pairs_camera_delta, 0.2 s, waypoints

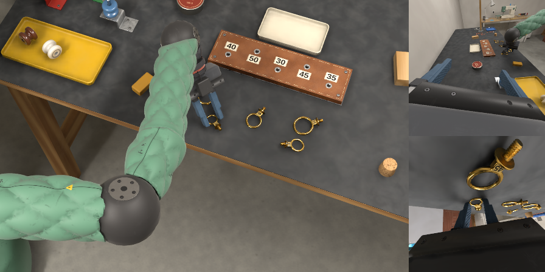R 18 -45 1465, 35 83 44, 84 -48 24, 29. L -286 -547 1480, 89 45 4, -44 89 -13, 110. Camera 1301, -1 -45 -89

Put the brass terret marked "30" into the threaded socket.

R: position x=+0 y=-3 z=-6 rotation rx=+0.2 ry=-0.1 rz=+0.1 grip=-29 | L: position x=+0 y=+0 z=+0 rotation rx=+0.0 ry=+0.1 rz=+0.0
